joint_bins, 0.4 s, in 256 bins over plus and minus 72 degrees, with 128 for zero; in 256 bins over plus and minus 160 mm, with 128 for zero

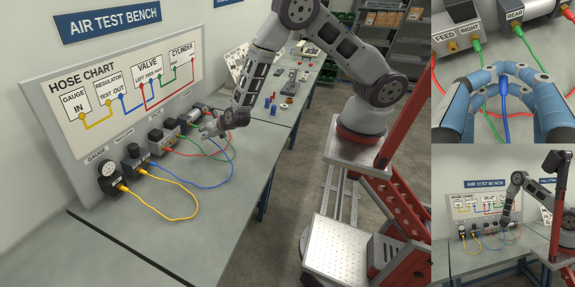R joints -32 50 114 66 -41 72, 784 194 958, 70 -26 -66, -36 -93 -1, 0, tips 19 -3 145, 18 6 146, -18 13 145, -18 -12 145. Torso joints 555. Camera 334 947 1556, 37 -71 -60, -88 -47 0

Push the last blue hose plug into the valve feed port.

128 133 120 98 130 132 0 128 128 128 128 128 128 128 128 128 128 128 128 128
